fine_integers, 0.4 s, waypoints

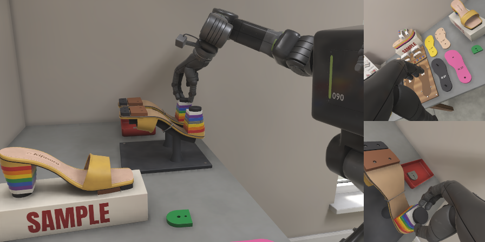R 391 -335 165, 1 -2 -100, 30 -95 2, 34, tips 13 22 124, 24 70 125, 6 72 126, -10 43 56, -22 42 51. L 325 264 315, 0 0 -100, -100 0 0, 96, tips 15 12 123, 21 -106 124, 4 -106 125, -13 -107 122, -28 -104 102. Base. Camera 708 534 343, -32 -91 -27, -94 33 1
39077,-33488,16490,30809,4790,127,3407,1339,2183,12419,2422,7027,12519,623,7153,12560,-989,4254,5617,-2203,4165,5108,32491,26444,31537,22211,-22194,-19,9600,1506,1200,12308,2108,-10567,12423,400,-10620,12530,-1252,-10689,12155,-2813,-10438,10222,0,0,0

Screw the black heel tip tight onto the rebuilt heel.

39082,-33488,16475,30809,4788,113,4348,1394,1801,12420,2423,7494,12519,621,7568,12560,-985,4016,6407,-2108,3960,5778,32510,26443,31531,22217,-22200,-17,9600,1506,1199,12309,2108,-10565,12424,400,-10619,12530,-1252,-10689,12154,-2813,-10437,10222,-7,3,-1
